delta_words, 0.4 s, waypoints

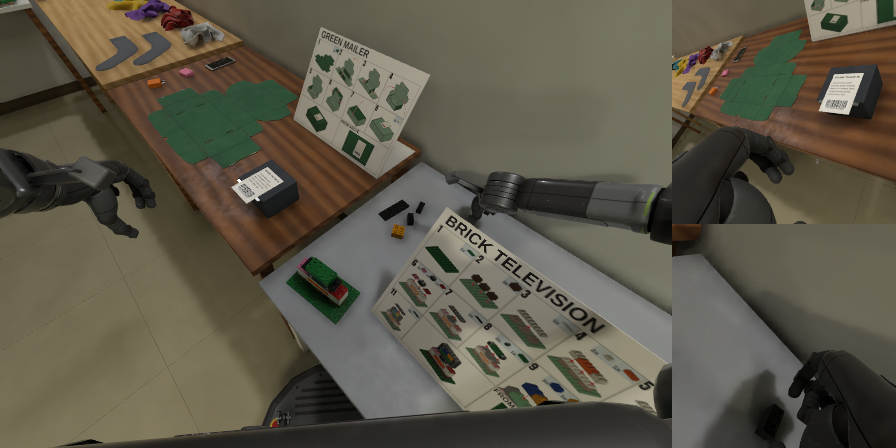R 379 595 458, 0 100 -1, 56 1 83, 28, tips 16 17 106, 16 77 107, 6 44 74, -10 40 66, -22 39 60. L -325 353 271, 0 100 0, 8 0 -100, 44, tips 15 -17 124, 24 -76 125, 6 -76 125, -10 -40 66, -22 -40 59. Base. Camera 634, 0 81 59, 100 0 0

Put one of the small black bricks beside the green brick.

R right 5 down 16 away 4 tipaway 1 cw 3 close 1t500500500i500500500m500500500r500500499l501500500 L right 0 tipaway 0 open 1t500500500i500500500m500499500r500500500l500500499 B500500500
